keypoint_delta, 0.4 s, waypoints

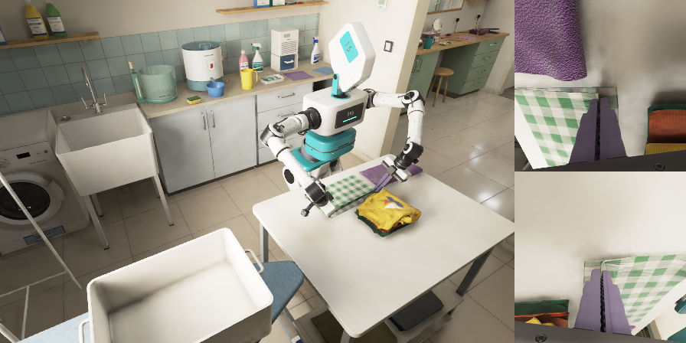R 303 921 997, 40 80 45, -49 -23 84, 2. L 567 925 1153, -37 92 14, 48 31 -82, 2. Base. Camera 952, -1 57 82, 100 3 0

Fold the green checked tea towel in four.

R503504500497501501502503494 L503503499498499504502501496 B500500500
